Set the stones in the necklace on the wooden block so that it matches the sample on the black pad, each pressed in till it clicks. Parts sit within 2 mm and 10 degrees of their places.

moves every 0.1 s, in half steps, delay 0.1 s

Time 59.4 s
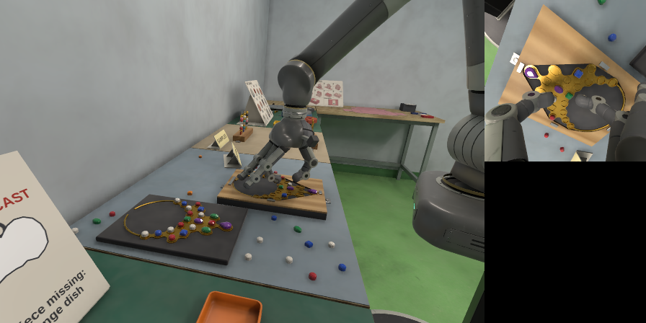C519 R532573410498600500406498467032t500471659i530625657m500526660r470622659e604440384

R500500369496486506500
R498504370496488506500
R499512381496488506500
R500520396496490506500
R498524435497494504500
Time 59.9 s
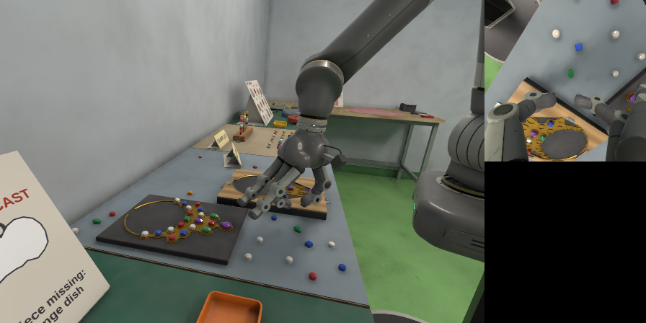C519 R533575376492600497410492456029t500473658i530625657m500525660r470622659e609438378

R500522471
R501512493
hold
R501500502
hold
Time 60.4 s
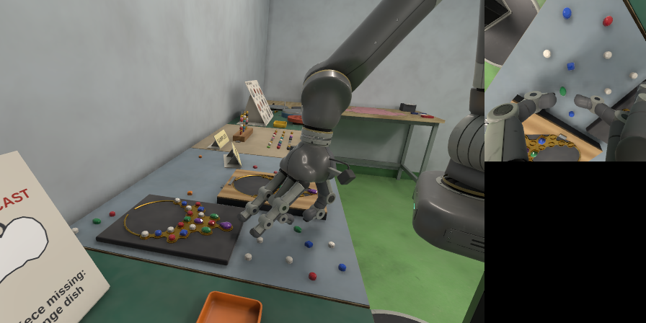C519 R533578372492600497411491455029t500473658i530625657m500525660r470622659e607439377

R500502500t500502500m500496500r500503497
R500510500498496501500t500503500m500495500
R501520502497494499500m500495500
R499522503t500504500m500495500r500503497
R498520501m500495500
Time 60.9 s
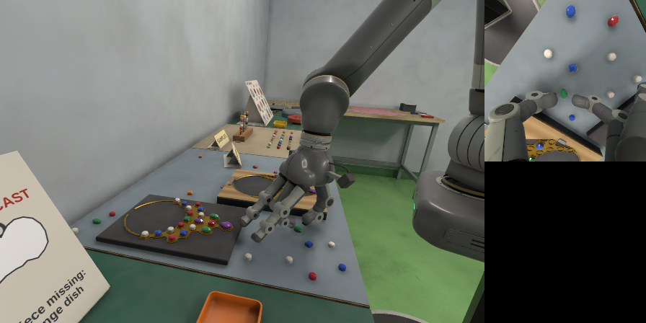C519 R533582373493600495412491453021t500476658i530625657m500520660r470621660e604440377

R500514500t500504499m500495500
R501508502t500504499m500495500
R500504500t500504499m500495500
Rt500504500m500495500
Rt500504500m500495500
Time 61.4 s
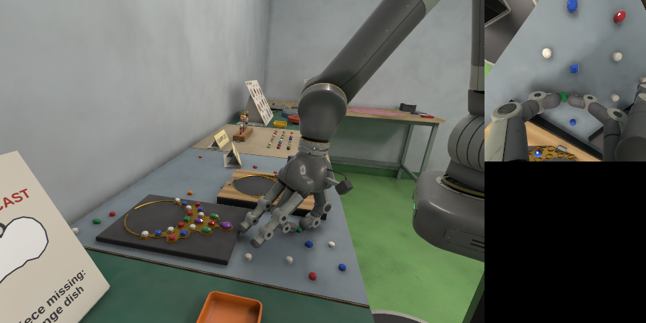C519 R533584373493600495412491453009t500480658i530625657m500513660r470621661e602440377

Rt500499500m500499500
Rt500500499i500498502m500497498r500503497
Rt500501498i500493506m500495496r500499501
R501498502m500496497r500496504
R502488504500498500500t500503499i500492506m500495498r500494504
R503476512500496500500i500492506r500494504
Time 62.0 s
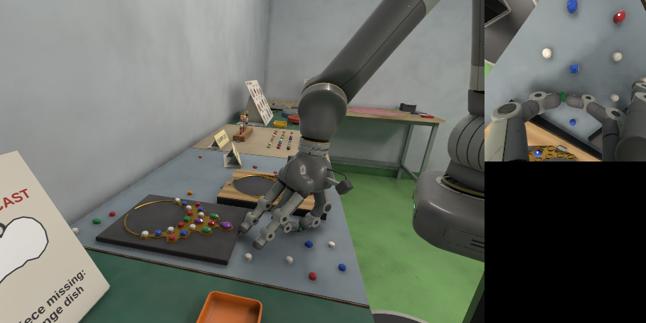C519 R533584373493600495412491453007t500481657i530619662m500511659r470617664e602440377

R509464538500486500500i500492506r500493505
R515458564500476500500t500504499i500492505r500492505
R521464587500466500500i500492505r500492505
R525474601502460499500
R525486605502458499500i500493504r500495503
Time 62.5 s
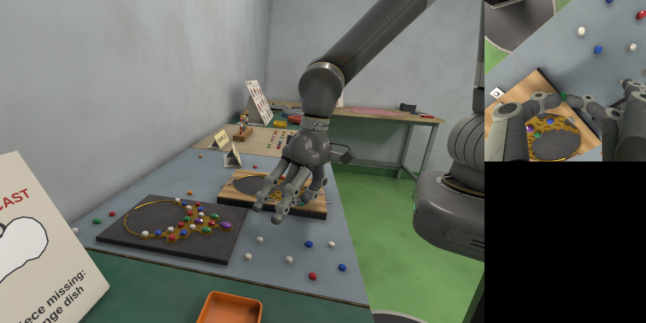C519 R536574389493600494425491435006t500481658i530607670m500511660r470606671e611438382

R525496605500458500500
R524500603502460499500
R526500596502464499500
R521502572501472497500
R511504546502482499500
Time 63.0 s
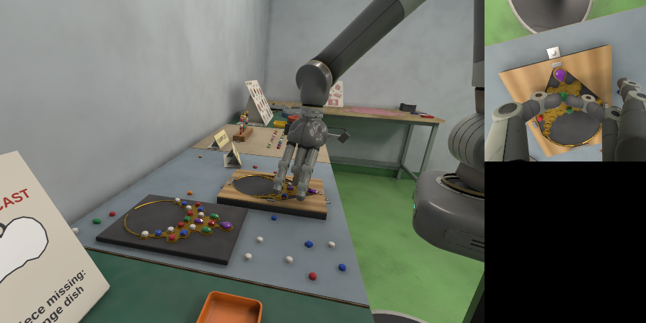C519 R543573416496600491454490412006t500481658i530601673m500511660r470602673e611438388

R503506521502492499500e488504499
R500506504
R499504498
hold
hold
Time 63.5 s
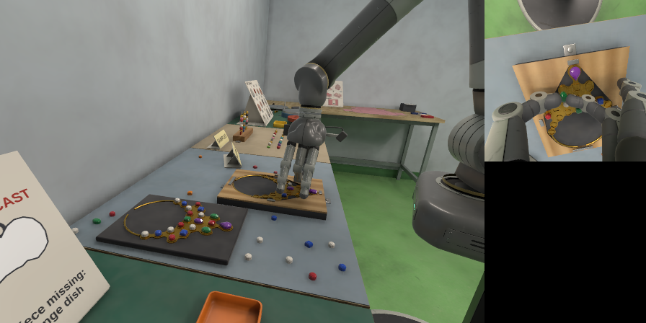C519 R544574421497600492459491409006t500481658i530601673m500511660r470602673e609439389

hold
R499508498500496500500
R501516497501492502500
R501518497
R502516499
R500512500
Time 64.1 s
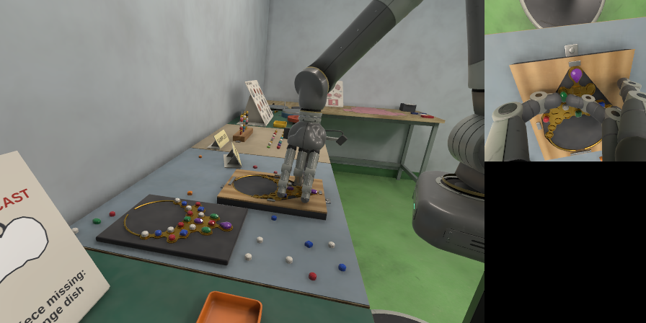C519 R544577420496600492462491408006t500481658i530601673m500511660r470602673e607439389

R498508501
hold
R500504500502500499500
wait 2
R500502500t500502499m500498499
R500500500t500501500i500499500m500499500r500499500
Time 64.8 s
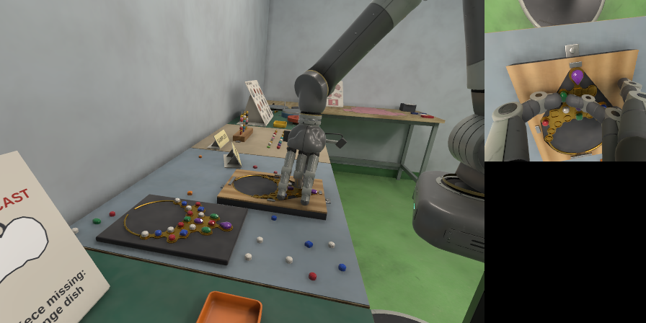C519 R544578420496600491462490408006t500481658i530602673m500511660r470603673e606440390

Rt500498500i500501500m500502500r500501500
R500498500t500497500i500501500m500503500r500501500
R499492498504500498500t500496500i500500501m500504500r500500501
R497488495505500497500t500498500i500499500r500499500
R496488486509500496500t500501500i500506496m500504500r500506496
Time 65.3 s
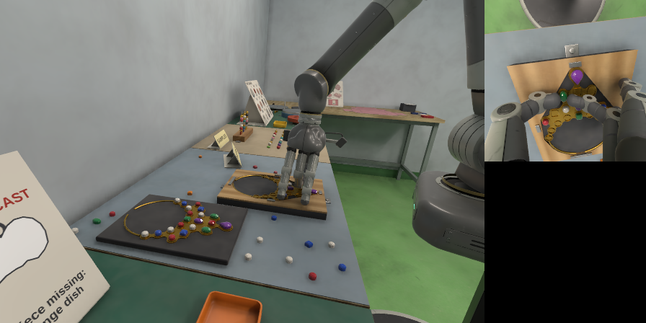C519 R544577420497600493462492408012t500479658i530603673m500514660r470604673e607439389

R493494481513500494500i500512492r500509494
R493502486509500496500i500516489r500514491
R497508493504500498500i500515489r500512491
R499514498i500511492r500510492
R500518500r500508493
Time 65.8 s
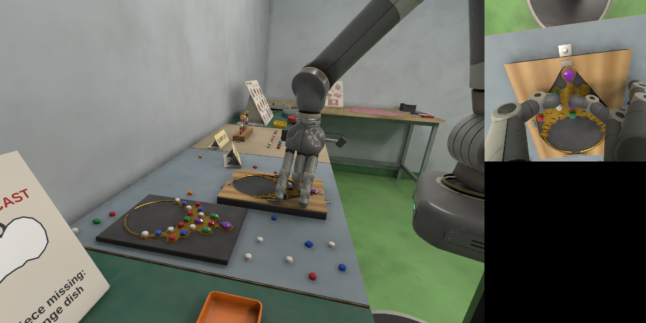C519 R542577417500600500462500408014t500480658i530617663m500517660r470616664e607439387

R499518498i500502498
Ri500501499
Ri500503497
Rt500499504
R500510496t500493505m500505500
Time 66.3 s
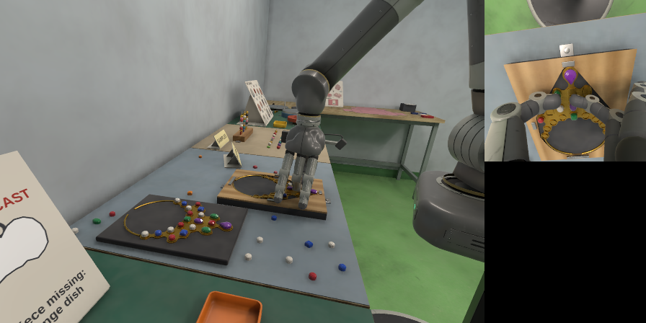C519 R542578417500600501462501408013t500481655i530622660m500518660r470624657e606439387

R500502496t500490505m500507500
R500492496t500489505i500504496
R500482496t500489504
R499474489498502501500
R494478463498510501500t500500499i500503497
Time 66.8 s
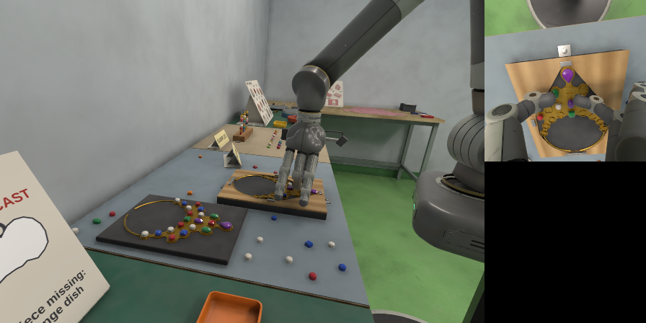C519 R542574416500600500461500408031t500470660i530622660m500524661r470624657e610439386

R492490435498516501500t500503498
R488498408496522502500t500504498i500503497
R485500392495526503500
R485500383495528503500
R486500381495530503500i500503497
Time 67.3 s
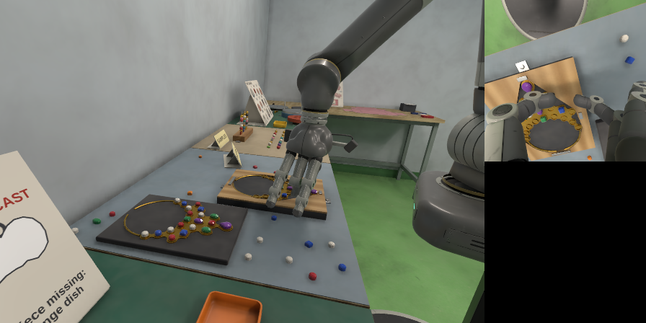C519 R539573390498600498442497419028t500473658i530621660m500524661r470624657e614438382

R486500381495530503500
R484502386495528504500
R487512402495522504500i500503497
R491522425495518504500
R495524456496512502500i500503497
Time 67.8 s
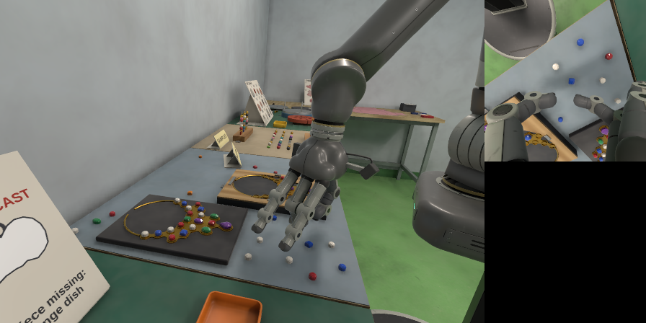C519 R536575363494600496425493434028t500473658i530619662m500524661r470624657e612438378

R498520481i500503497
R500512496i500506494
R500504500498500501500
Ri500507494
hold
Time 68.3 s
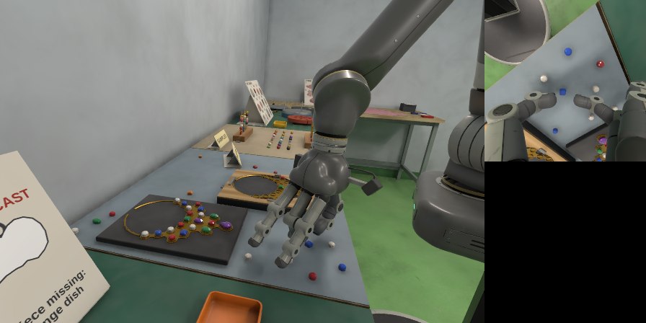C519 R536578359494600495423492437028t500473658i530619662m500524661r470624657e608439376

Rt500504500m500495500
R499510503t500505500
R500518504498502501500m500494500
R499522503t500504500m500494500
R501520502t500503500m500494500
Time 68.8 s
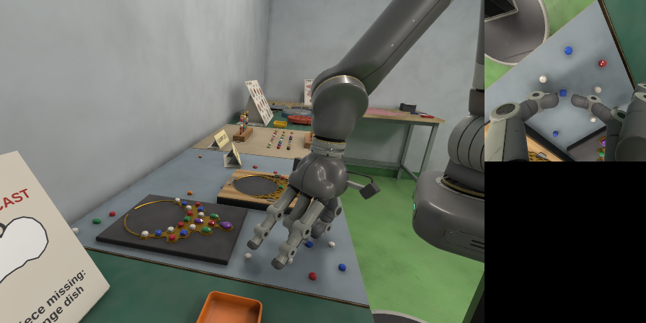C519 R536581359493600494422491438018t500477658i530624658m500519661r470624657e607439375

R500516500t500503500m500494500
R500508500t500504500m500494500
R501504502t500504500m500494500
Rt500504500m500494500
Rt500500499m500498499
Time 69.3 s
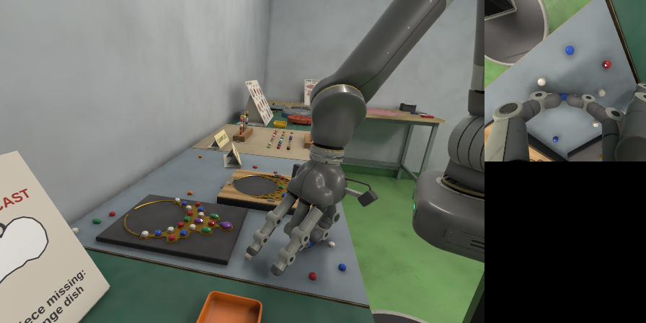C519 R536584359493600494422491438006t500482659i530624658m500511661r470624657e604440375

Rt500502498i500499501m500496497r500497503
R500502500i500494505m500495496r500493506
Rt500504498i500491507m500494497
R501498502500502500500i500491507r500492506
R500488513500506500500i500492506r500492506
R501476530500512500500i500492505r500492506
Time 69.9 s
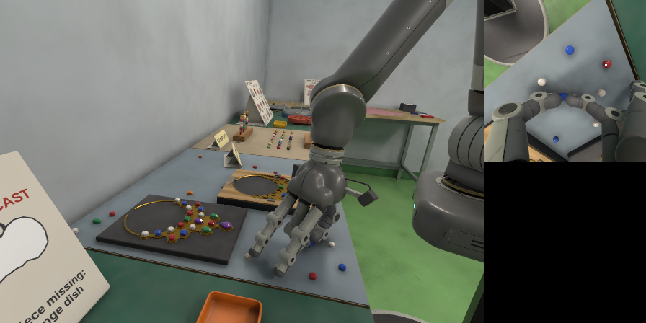C519 R536584360493600494422491438006t500481658i530615665m500511661r470616664e605440375

R500464560501522502500i500492505r500492505
R501458586500532500500i500493504r500494504
R502462607500538500500i500493504r500495503
R500472617502542499500i500494503r500495503
R502486621502546499500
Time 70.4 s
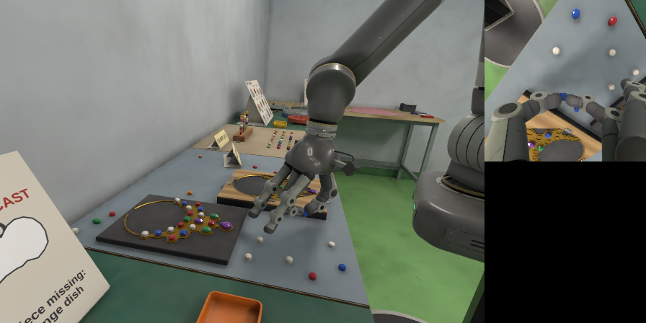C519 R535575379491600496410490458006t500481658i530605671m500511661r470607671e613438380

R500496622500546500500
R500500622500546500500
R501500619502544499500e469506510
R501502610502540499500
R499500596502536499500
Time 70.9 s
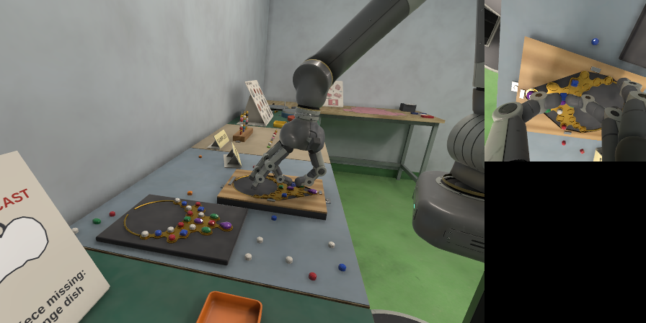C519 R535573412491600499400491501006t500481658i530601673m500511661r470603673e610438385

R500502571502526499500
R502504541503516501500
R500504518
R500504504
R500504500
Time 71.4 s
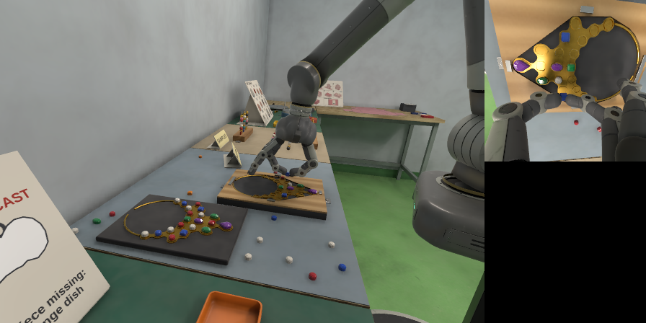C519 R535573429491600502403491522006t500481658i530601673m500511661r470603673e604440387

hold
hold
hold
R499510498499496498500
R501520497501492497500
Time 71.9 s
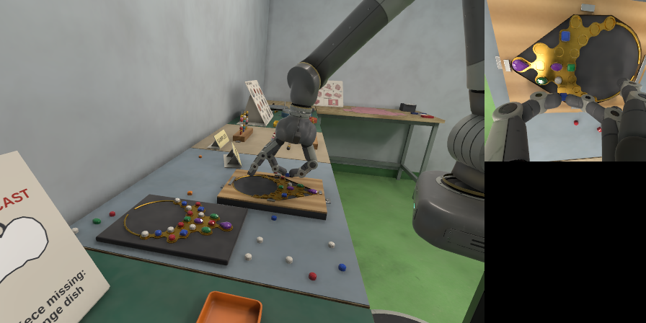C519 R535575429491600502403491521006t500481658i530601673m500511661r470603673e603440387

R499520498
R500514500
R501510502
R500508500
hold
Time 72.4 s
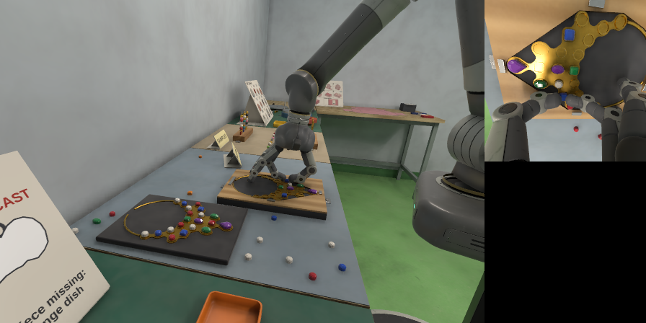C519 R535579429492600502402491518006t500481658i530601673m500511661r470603673e600441388

hold
R500502500497500499500t500503499i500499500m500495498
R500500500t500501499i500499500m500498499
Rt500499500i500501500m500501500r500499500
R500498500t500498500i500501500m500502500r500499500
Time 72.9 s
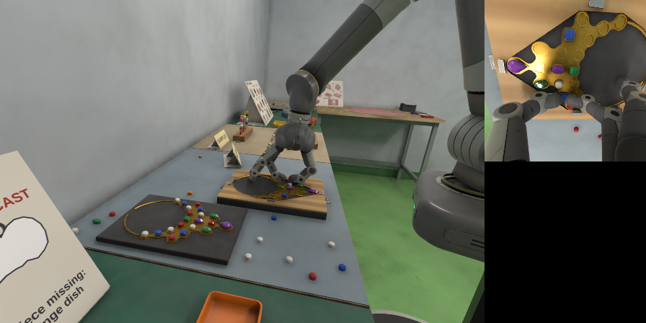C519 R535578429491600502402491518006t500481658i530600673m500511661r470603672e600441388

R498492501501500497500t500496500m500504500r500500501
R494488501499500494500t500496500m500504500
R486488502498500490500t500499500i500508496m500505500r500507496
R479492503497500488500t500502500i500515491r500512491
R486502502498500490500i500516489r500512491
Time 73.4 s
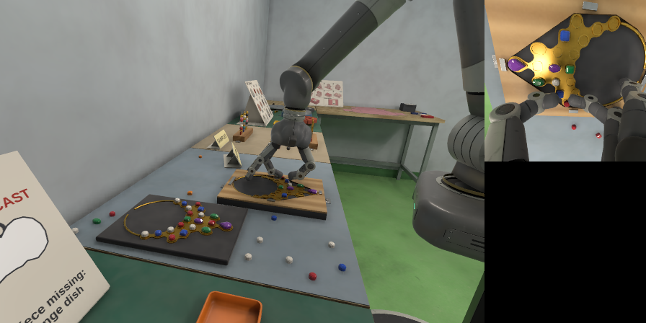C519 R532576429498600501402498519015t500478658i530608669m500517661r470607671e597442387

R494510501499500494500i500513490
R500516500i500510492r500508494
R500518500m500500499
R498518501r500507494
Rr500507494
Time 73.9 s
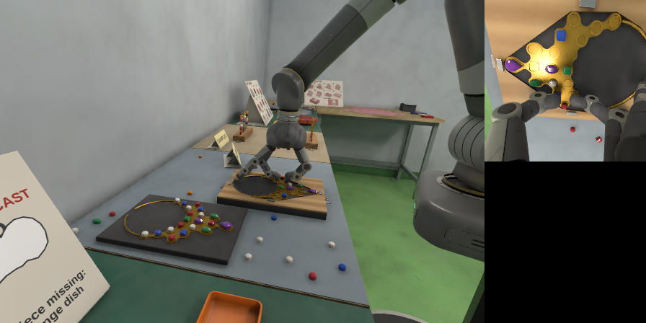C519 R532578429501600500402501519013t500481656i530624658m500517660r470615665e593444388

Rr500507494
Rt500499504r500508493
R496510502t500494504m500506500r500507493
R496502502t500490504m500507500r500506495
R497492499t500489504i500501499
